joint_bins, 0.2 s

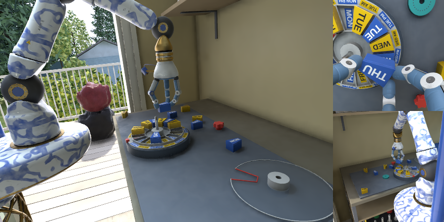R joints 17 25 -14 99 9 58 -28, 465 -214 141, -1 3 -100, 99 -13 -1, 32, tips 0 -46 147, 11 7 147, -11 7 146. Torso joints 490. Base. Camera 44 -768 318, 57 77 -29, 78 -62 -10

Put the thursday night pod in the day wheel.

131 142 109 114 144 132 154 32 128 128 128 128 128 128 128 128 128 128 128 128 128
